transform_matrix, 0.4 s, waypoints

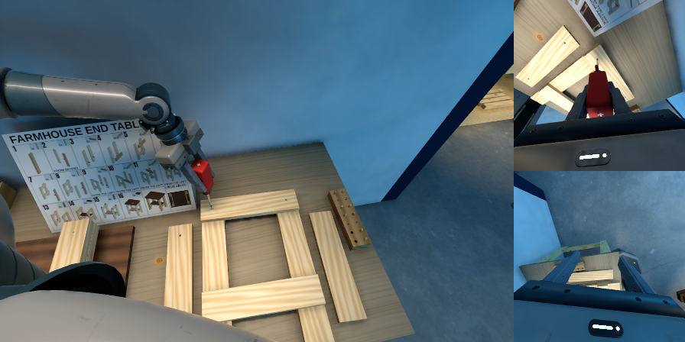R 470 -400 371, 0 0 -100, -98 -21 0, 94. L 461 292 218, -1 -30 -95, 100 -1 -1, 42. Base. Head 19 53. Camera 124 23 801, 57 19 -80, 32 -95 0
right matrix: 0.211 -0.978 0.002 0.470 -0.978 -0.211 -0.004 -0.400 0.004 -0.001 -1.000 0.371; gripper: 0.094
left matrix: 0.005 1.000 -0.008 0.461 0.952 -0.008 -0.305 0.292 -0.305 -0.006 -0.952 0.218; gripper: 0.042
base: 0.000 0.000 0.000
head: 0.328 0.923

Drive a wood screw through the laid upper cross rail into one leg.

right matrix: 0.211 -0.978 0.001 0.470 -0.978 -0.211 -0.005 -0.400 0.005 0.000 -1.000 0.371
left matrix: 0.006 1.000 -0.007 0.462 0.953 -0.008 -0.304 0.294 -0.304 -0.005 -0.953 0.214; gripper: 0.032
